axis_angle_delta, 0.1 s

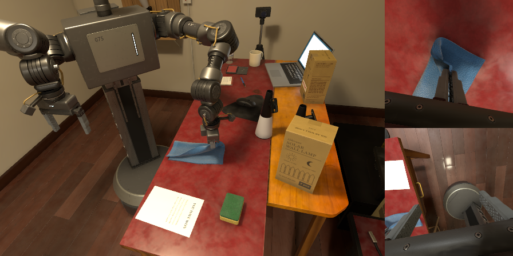R 454 -271 301, 0 0 -100, -64 -77 0, 110. L 557 207 59, -10 7 -99, 89 -43 -12, 4. Camera 1187 -168 757, -70 32 -63, 47 88 -8

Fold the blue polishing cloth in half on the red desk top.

right position: 0.0 0.0 0.0
left position: 1.7 -0.5 -1.3; rotation: 0.04 0.25 -0.97 8.8; gripper: 0.2
